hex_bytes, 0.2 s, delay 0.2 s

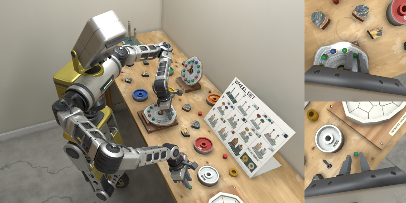R 183 1047 639, 45 89 -13, -28 0 -96, 25. L 121 1018 1035, 30 95 -4, -16 1 -99, 14. Base. Camera 1088, 1 66 75, 100 -2 0

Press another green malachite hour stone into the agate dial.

7FE7FF84E800800800C5C7F97FD8097FB80581BBCC800800800
